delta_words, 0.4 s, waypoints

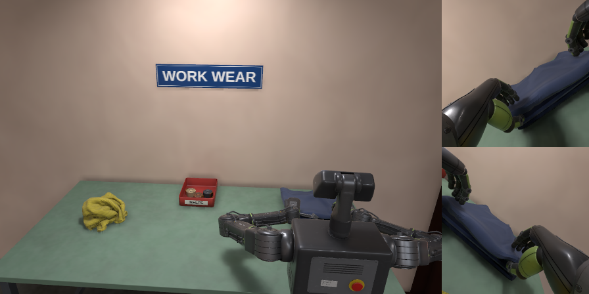R 593 933 1400, -9 81 57, -11 -58 81, 31, tips 15 24 124, 21 70 125, 4 70 125, -12 70 122, -27 72 109. L 388 933 1421, 14 82 56, -19 58 -79, 31, tips 15 -24 124, 21 -70 126, 4 -70 125, -12 -70 122, -28 -72 109. Base. Camera 994, 0 37 93, 100 0 0

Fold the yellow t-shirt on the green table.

R left 1 up 42 near 31 tipnear 4 tipright 1 close 1t500500500i500501500m500500500r500500500l500500500 L left 5 up 41 near 31 tipnear 4 tipleft 1 open 1t500500500i500499500m500499500r500500500l501500500 B500500500
